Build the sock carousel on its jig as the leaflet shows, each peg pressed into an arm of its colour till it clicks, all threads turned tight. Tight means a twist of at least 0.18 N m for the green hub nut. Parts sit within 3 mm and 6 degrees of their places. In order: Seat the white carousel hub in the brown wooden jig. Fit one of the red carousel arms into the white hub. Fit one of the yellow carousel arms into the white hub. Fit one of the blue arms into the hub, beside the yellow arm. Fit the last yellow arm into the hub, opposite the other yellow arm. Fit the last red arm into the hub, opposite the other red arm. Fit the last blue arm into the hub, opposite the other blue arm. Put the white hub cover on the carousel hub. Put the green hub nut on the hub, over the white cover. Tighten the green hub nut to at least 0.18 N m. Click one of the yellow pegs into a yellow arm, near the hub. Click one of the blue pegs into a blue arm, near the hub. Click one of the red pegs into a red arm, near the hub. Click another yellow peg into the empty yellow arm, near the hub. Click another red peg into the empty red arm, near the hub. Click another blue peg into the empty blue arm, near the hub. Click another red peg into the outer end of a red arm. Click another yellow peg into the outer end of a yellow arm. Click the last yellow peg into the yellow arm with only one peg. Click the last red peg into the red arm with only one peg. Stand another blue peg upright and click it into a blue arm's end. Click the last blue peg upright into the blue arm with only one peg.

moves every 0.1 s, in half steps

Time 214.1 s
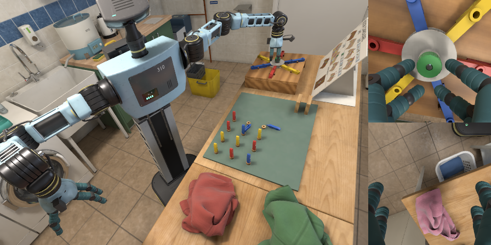C543 R400631314500600500581500559112t519434631i519566631m481566631r481434631e344599361 L609664536500600500468500405039t519528630i519473631m481483628r481517628e534597528

L497496499t499495501i500505500m500499503r500502503
L497478497t499493500i500505500m500502502
L493460490500504500500i500505500
L486450465500510500500t500495500i500505500m500502500
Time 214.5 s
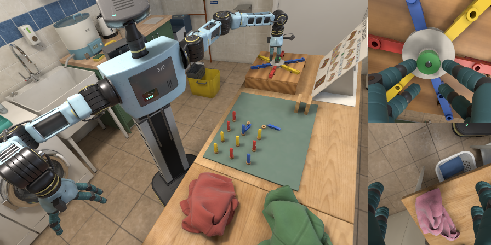C543 R400631314500600500581500559112t519434631i519566631m481566631r481434631e344599361 L609661535500600500467500405030t518522631i519476631m481480631r481520631e533596529

L476452434500520500500t500498499i500504499m500504499r500496499e471492518
L461470401500530500500t500492497i500513496m500514495r500487495e470496520
L451488375498540501500t500499500i500501500m500501500r500499500e471500518
L442502359498544501500t500496499i500506498m500505498r500495498e474498514
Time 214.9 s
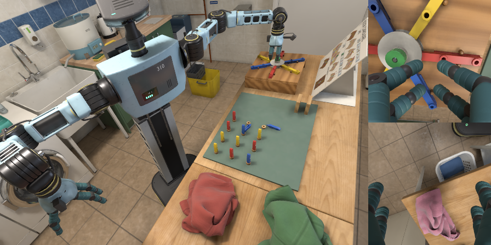C543 R400631314500600500581500559112t519434631i519566631m481566631r481434631e344598361 L604655521500600501453501412015t518516629i519485629m481488629r481512629e528595532

L435508354498548501500t500502502i500497502m500494502r500506502e484500509
Re502506499 L428510353498548501500e492500506
L424512354499548503500e502500499
L422514358497548503500t500501500e514502492
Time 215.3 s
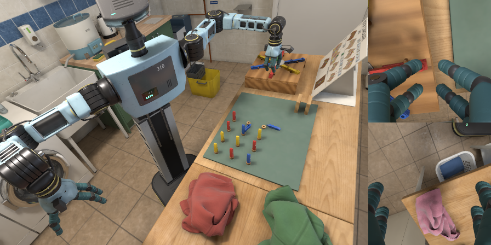C543 R400631314500600500581500559112t519434631i519566631m481566631r481434631e344599361 L594657499501600501433501426019t518518631i519483631m481483631r481517631e526595533

L418512359497548503500e523504487
L414514361496548502500
L412512365496550502500m500499500
L406514367498550501500
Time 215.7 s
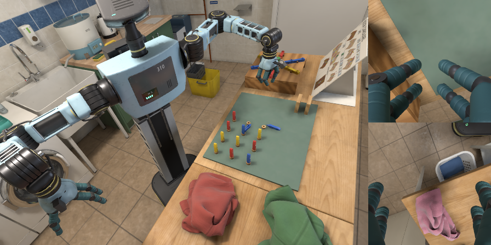C543 R400631314500600500581500559112t519434631i519566631m481566631r481434631e344599361 L579659472501600501413501450020t518519631i519482631m481482631r481518631e530595531

L403512371499550503500
L398512373499550503500e565512450
L395512377497550503500
L391514378496548502500
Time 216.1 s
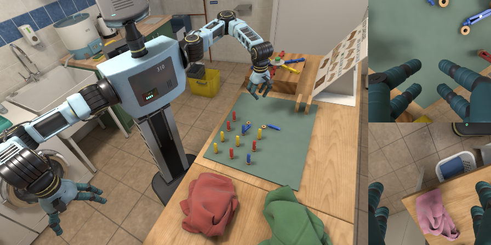C543 R400631314500600500581500559112t519434631i519566631m481566631r481434631e344599361 L562661450501600501403501478020t518519631i519482631m481481631r481518631e541596523

L389512382496548502500
L384512386498548501500
L381512389499550503500
L378512391499550503500e570524356
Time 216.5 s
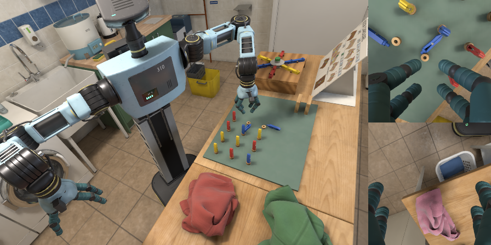C543 R400631314500600500581500559112t519434631i519566631m481566631r481434631e344599361 L543664431501600501400501506020t518519631i519482631m481481631r481518631e555599505

L377512394499548503500e557524342
L375512399498548501500e541520330
L373512404498546501500
L377514413498544501500
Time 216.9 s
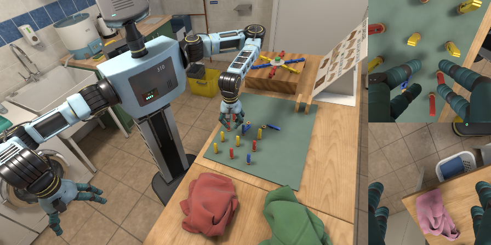C543 R400631314500600500581500559112t519434631i519566631m481566631r481434631e344600361 L522666413501600501406500533020t518519631i519482631m481481631r481518631e563603477

L389516426496538502500
L419524447497528503500
L448532469499518503500
L474526487
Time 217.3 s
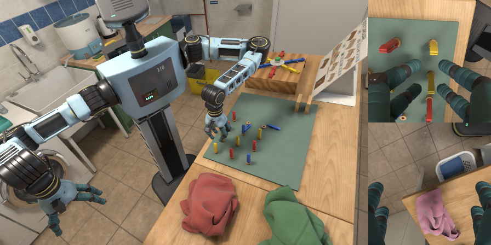C543 R399631314500600500581500559112t519434631i519566631m481566631r481434631e344600361 L507670402500600501413500550020t518519631i519482631m481481631r481518631e560607456

L490514498498504501500
hold
hold
hold
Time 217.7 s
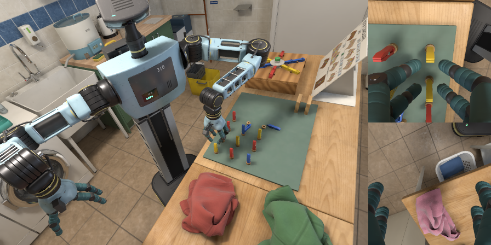C543 R400631314500600500581500559112t519434631i519566631m481566631r481434631e344600361 L506671401500600500414500552020t518519631i519482631m481481631r481518631e560608455

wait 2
L502502504
L504504505
hold
L502500504
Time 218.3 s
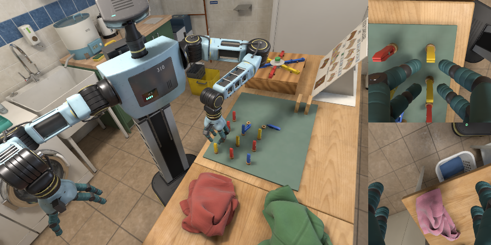C543 R400631314500600500581500559112t519434631i519566631m481566631r481434631e344600361 L506672402500600500414500552020t518519631i519482631m481481631r481518631e560608455

hold
hold
L499516503
L498534505500502500500t500495500i500506500m500505500r500495500
L498546505
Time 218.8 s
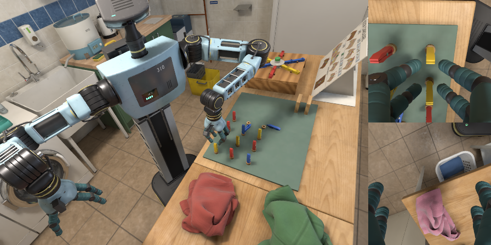C543 R400631314500600500581500559112t519434631i519566631m481566631r481434631e344600361 L506673402500600500414500552020t518519631i519482631m481481631r481518631e560610455

L500544504t500495500i500506500m500505500r500495500
L502530504t500495500i500506500m500505500r500495500
Lt500495500i500503500m500505500r500495500
L501504502t500501500i500500499m500505500r500495500
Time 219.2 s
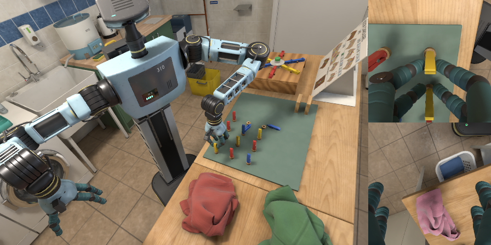C543 R400631314500600500581500559112t519434631i519566631m481566631r481434631e344600361 L506680402500600501415500552009t518512632i519488632m481488631r481511631e559612455

Lm500505500r500495500
Li500501499m500505500r500495500
Lt500499500m500503500r500498500
Lt500487495i500518492m500515492r500484492
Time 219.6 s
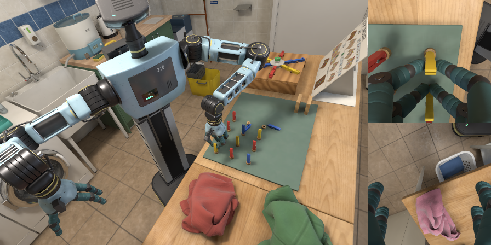C543 R400631314500600500581500559112t519434631i519566631m481566631r481434631e344600361 L506680402500600501415500552011t518514631i519487631m481493631r481507631e559612455

Lt500477488i500533480m500530479r500470479
L500488504t500471481i500541468m500538467r500462466
L500466504t500472482m500537468r500463467
L511440510500490500500t500473483i500541468r500463468
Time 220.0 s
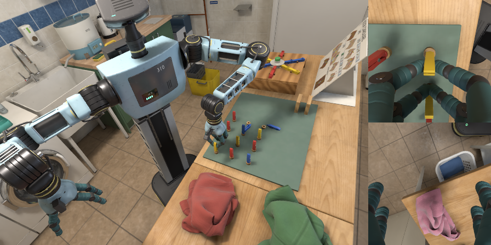C543 R400631314500600500581500559112t519434631i519566631m481566631r481434631e344600361 L506678402500600500415500552005t518510630i519489631m481495630r481504630e560611455

L531420519500474500500
L561412536500450500500t500474484
L590412553500424500500
L611428570500404500500
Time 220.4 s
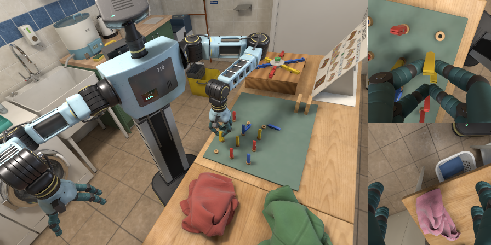C543 R399631314500600500581500559112t519434631i519566631m481566631r481434631e344600361 L514664407500600500405500530005t518510630i519489631m481495630r481504630e562605467

L623448580500392500500
L625470586502388499500
L624482588502386499500
L623490591502384499500
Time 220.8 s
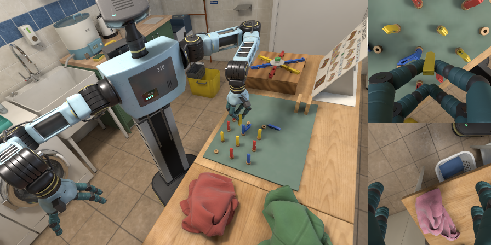C543 R400631314500600500581500559112t519434631i519566631m481566631r481434631e344600361 L535657420499600499406499467005t518510630i519489631m481495630r481504630e560600493

L621492592502384499500
L618494595502384499500
L617494598502384499500
L617494601502384499500
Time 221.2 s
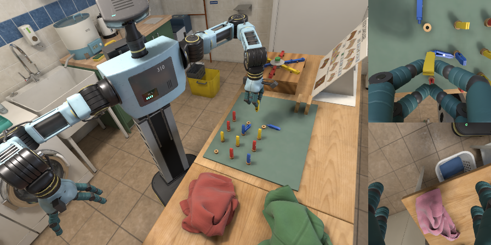C543 R400631314500600500581500559112t519434631i519566631m481566631r481434631e344600361 L556656435499600499448499415005t518510630i519489631m481495630r481504630e550597512

L616494603502384499500e450492563
L612494605502384499500e456500549
L608492607502384499500
L605492610502384499500i500541466
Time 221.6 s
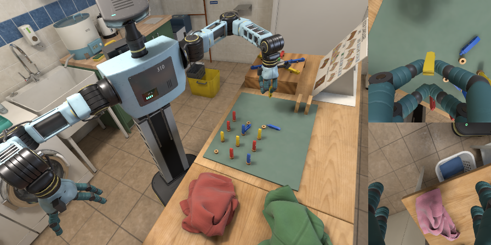C543 R400631314500600500581500559112t519434631i519566631m481566631r481434631e344599361 L575655452499600499513499401005t518510630i519489631m481495630r481504630e542596522

L604494613504384498500
L601494614504384498500
L600494617504384498500e491500509
L598492618501386497500e495502504
